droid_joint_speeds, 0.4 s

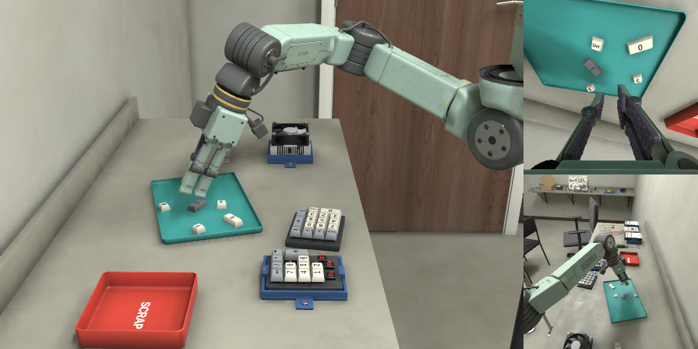R joints 43 104 -76 110 -93 82 -141, 759 141 77, 42 12 -90, -49 87 -11, 22. Torso joints 573. Base. Camera 467 1071 498, 17 -91 -39, -98 -18 -1

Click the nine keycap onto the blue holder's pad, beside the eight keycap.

[-0.54, -0.06, -0.25, -1.30, 0.47, 0.63, -1.03, 0.82, 0.001, 0.000, 0.000, 0.000]
